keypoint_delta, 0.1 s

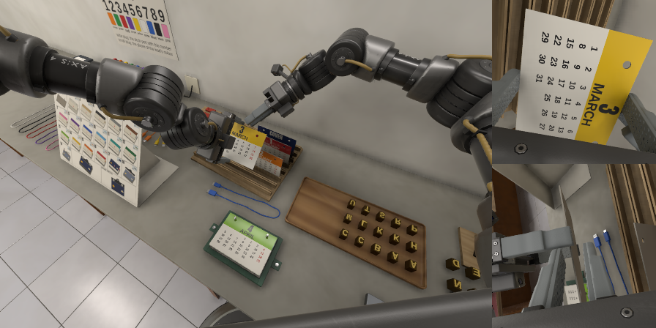R 15 361 467, -78 59 -18, 38 69 62, 20. L -38 405 430, 37 71 60, 37 -70 61, 104. Base. Head -6 50. Camera 583, 0 76 65, 100 0 0

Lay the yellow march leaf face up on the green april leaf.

R520485494508519513511511518 L505507459489537486483505476 B500500500 E500500
